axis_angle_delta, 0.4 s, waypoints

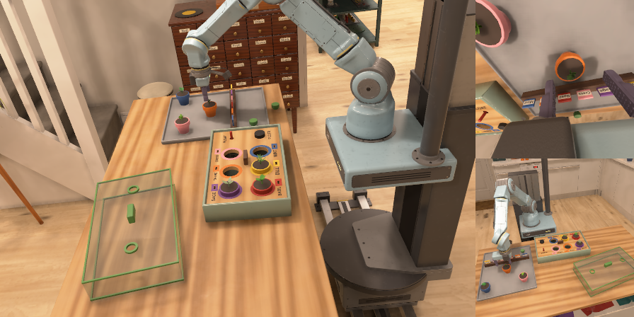R 596 -188 94, 0 0 -100, -3 -100 0, 68. Base. Camera 433 1175 760, 5 -82 -57, -99 2 -11

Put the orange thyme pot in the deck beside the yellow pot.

position: -0.4 0.1 -4.4
base: 0.0 0.0 0.0
